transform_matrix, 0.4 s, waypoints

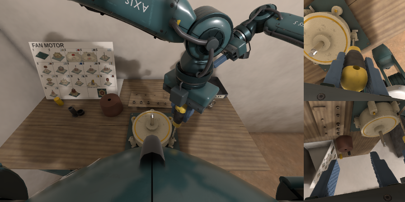R 507 -205 255, -20 72 -66, -97 -26 1, 52. L 297 -83 221, -1 -2 -100, -73 -69 2, 31. Base. Head 0 49. Camera 107 0 491, 66 0 -75, 0 -100 0
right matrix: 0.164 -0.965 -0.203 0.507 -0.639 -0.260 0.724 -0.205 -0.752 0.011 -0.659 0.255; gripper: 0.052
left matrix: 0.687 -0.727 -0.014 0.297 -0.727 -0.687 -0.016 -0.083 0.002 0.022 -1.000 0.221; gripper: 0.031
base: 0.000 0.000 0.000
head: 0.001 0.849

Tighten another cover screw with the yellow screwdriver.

right matrix: 0.163 -0.965 -0.204 0.507 -0.639 -0.261 0.724 -0.205 -0.752 0.012 -0.659 0.255
left matrix: -0.234 -0.972 -0.014 0.299 -0.972 0.234 -0.007 -0.086 0.010 0.012 -1.000 0.216; gripper: 0.000
